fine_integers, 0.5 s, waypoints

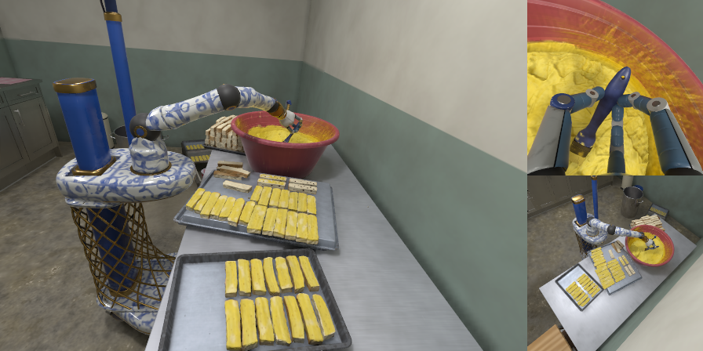R 726 403 1056, 67 49 -56, 54 -84 -8, 16, tips 0 -26 147, 7 8 142, -7 8 142. Base. Camera 455 -985 1489, 7 88 -47, 100 -4 7
72567,40298,105599,-24288,-6642,-12405,1587,0,-2578,14709,708,847,14189,-695,850,14153,0,0,0

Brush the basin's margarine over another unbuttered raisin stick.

74940,39447,108790,-24428,-6609,-12287,129,0,925,12610,736,-1268,13517,-606,-1353,13455,-4,46,-1
